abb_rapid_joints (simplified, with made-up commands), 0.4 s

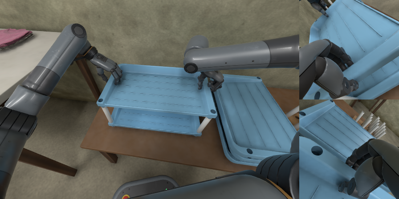R joints 98 84 -104 123 87 -103 163, 484 -353 725, 2 0 -100, -31 -95 0, 30, tips 16 20 124, 25 66 125, 6 66 124, -14 42 57. L joints 59 36 -31 78 94 -97 -62, 609 96 727, 2 -1 -100, 30 95 0, 30, tips 17 -26 123, 26 -72 124, 6 -72 124, -15 -72 121. Torso joints 375. Base. Head -10 50. Camera 126 -13 1126, 63 -11 -77, -18 -98 0
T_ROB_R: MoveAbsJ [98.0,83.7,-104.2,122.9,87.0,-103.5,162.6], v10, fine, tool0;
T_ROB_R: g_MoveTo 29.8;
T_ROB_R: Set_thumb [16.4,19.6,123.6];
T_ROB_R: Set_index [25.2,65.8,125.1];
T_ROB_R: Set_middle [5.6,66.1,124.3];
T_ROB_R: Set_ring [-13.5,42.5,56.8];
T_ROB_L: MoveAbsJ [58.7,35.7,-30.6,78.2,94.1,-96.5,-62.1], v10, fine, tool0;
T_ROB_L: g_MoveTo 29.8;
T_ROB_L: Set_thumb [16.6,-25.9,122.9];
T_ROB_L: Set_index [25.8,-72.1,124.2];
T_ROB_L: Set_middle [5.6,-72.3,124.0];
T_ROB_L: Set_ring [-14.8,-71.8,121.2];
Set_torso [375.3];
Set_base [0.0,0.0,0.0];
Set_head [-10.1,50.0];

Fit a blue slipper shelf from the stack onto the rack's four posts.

T_ROB_R: MoveAbsJ [97.1,83.2,-104.5,122.9,86.3,-102.7,163.1], v30, fine, tool0;
T_ROB_R: g_MoveTo 15.3;
T_ROB_R: Set_thumb [24.6,72.2,97.6];
T_ROB_R: Set_index [22.3,34.2,111.1];
T_ROB_R: Set_middle [5.6,39.7,110.2];
T_ROB_R: Set_ring [-13.3,41.7,57.3];
T_ROB_L: MoveAbsJ [57.9,35.5,-30.8,78.1,93.5,-95.7,-62.7], v30, fine, tool0;
T_ROB_L: g_MoveTo 15.2;
T_ROB_L: Set_thumb [25.2,-73.9,96.0];
T_ROB_L: Set_index [23.8,-42.3,113.2];
T_ROB_L: Set_middle [5.6,-56.3,118.0];
T_ROB_L: Set_ring [-13.8,-62.9,118.9];
